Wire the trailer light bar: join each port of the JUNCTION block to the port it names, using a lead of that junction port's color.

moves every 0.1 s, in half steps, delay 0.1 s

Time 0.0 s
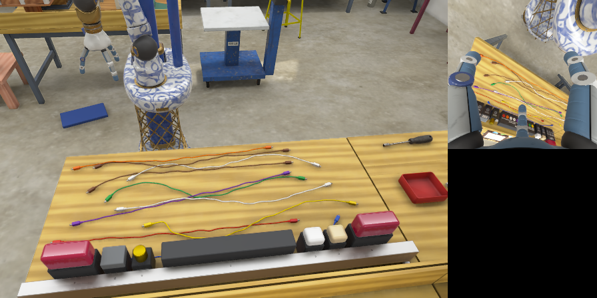C546 R391657508499600501598501521142t500418647i571541647m429541647e394589589

hold
R500500500500524500500t500506500i495497500m505497500
R500500500500562500500t500512500i490494500m510494500
R500500500500586500500t500511500i490494500m510494500
R500498500500594500500t500509499i491495499m509495499
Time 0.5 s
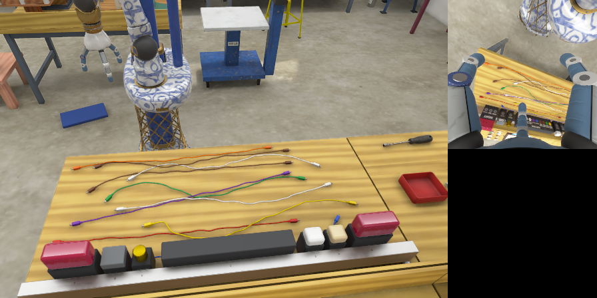C546 R391657508499600501598501482126t500429647i562536647m438536647e398589589

R500498500500594500500t500506500i491495500m509495500
R502500499500592500500t500505500i490495500m510495500
R500500500500592500500t500506500i490494500m510494500
R500500500500594500500t500507500i490494500m510494500
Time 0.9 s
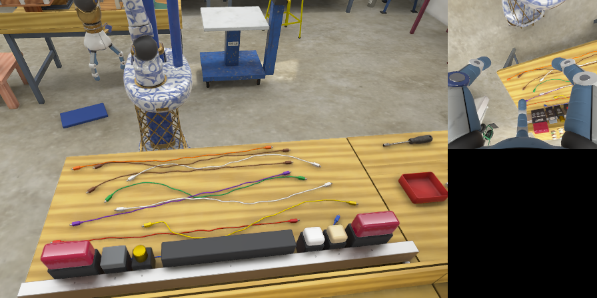C546 R391657508499600501569501428108t500435647i552530647m448530647e401588589

R500500500500594500500t500508500i490494500m510494500
R500500500500592500500t500508500i490494500m510494500
R500498500500592500500t500508500i490494500m510494500
R500498500500592500500t500508500i490494500m510494500
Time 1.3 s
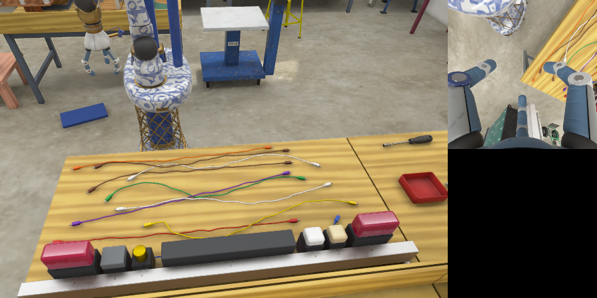C546 R391657508499600501505501400083t500445647i541523647m459523647e404587588

R500500500498594501500t500509500i489494500m511494500
R500500500498594501500t500510500i489494500m511494500
R500500500499592498500t500512500i489494500m511494500
R500500500499592498500t500512500i489494500m511494500e500500500
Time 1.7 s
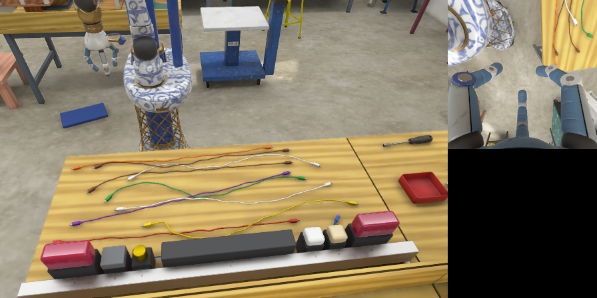C546 R391657508499600501438500422057t500456647i528517647m472516647e407587588

R500500500500568500500t500512500i495497500m505497500
R500498500500530500500t500513500i495497500m505497500
R500498500t500512500
Rt500508497i487492494m513492494
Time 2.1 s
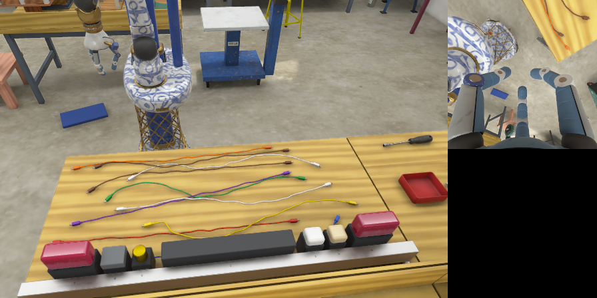C546 R391657508499600501412500452035t500471647i521512647m479512647e407587588

Rt500502500i499499500m501499500
Rt500502500 B502502500
B507507499
Ri503502501m497502501 B514514497
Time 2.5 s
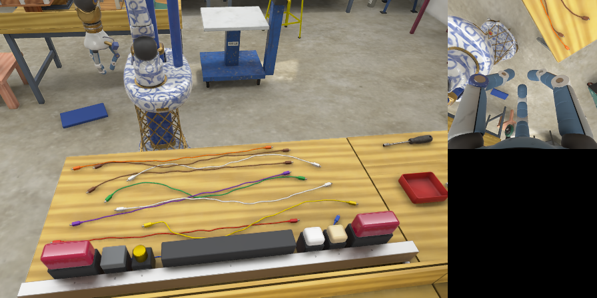C546 R391657508500600501412500452026t500477646i517510646m483510646e407587588

B520521496
B526528495
B532533494
B537538493
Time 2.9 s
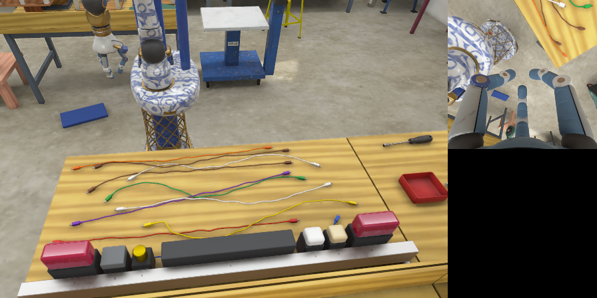C546 R404657499500600501412500453028t500478646i519511647m481511647e422587578

B541542493
B544545492
B546547492
B547548491
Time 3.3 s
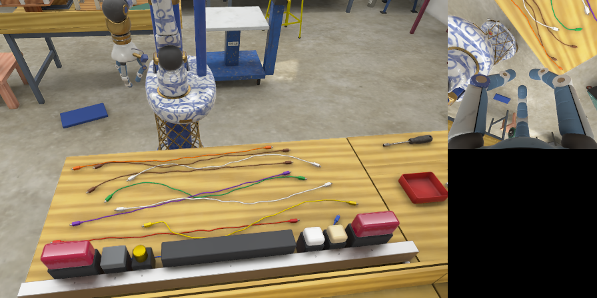C546 R422657487500600501411500455028t500478646i519511647m481511647e439587568

B547548491
R500500500 B546547492
B544545492
B541542493
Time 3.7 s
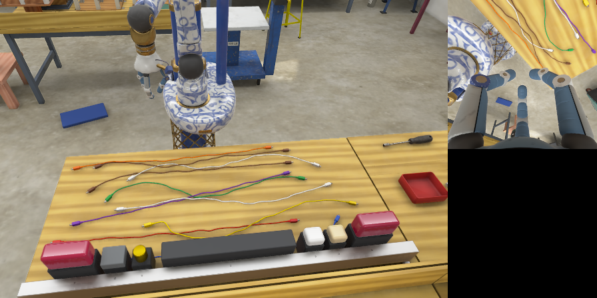C546 R445657470500600501410500457028t500478646i519511647m481511647e463587551

B537538493
B532533494
B526527495
B520521497
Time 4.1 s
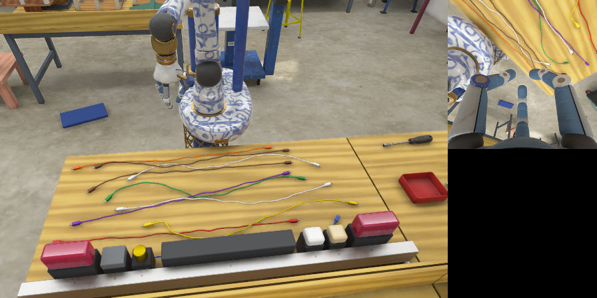C546 R461657458499600501409500459028t500478646i519511647m481511647e482587537

B513514498
B507507499
hold
hold
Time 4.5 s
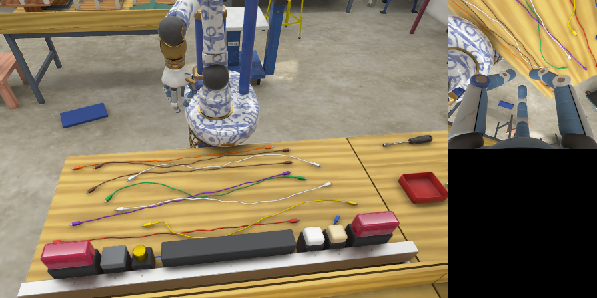C546 R466657454499600501409500459028t500478646i519511647m481511647e490587532

hold
hold
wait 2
R499502498
R499506485496500501500
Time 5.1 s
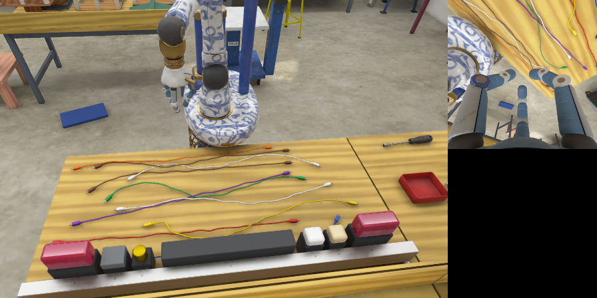C546 R466657454500600501409500459028t500478646i519511647m481511647e489587532

R499516462490502502500
R497530439484502504500
R493542417479504506500
R489550400474506505500
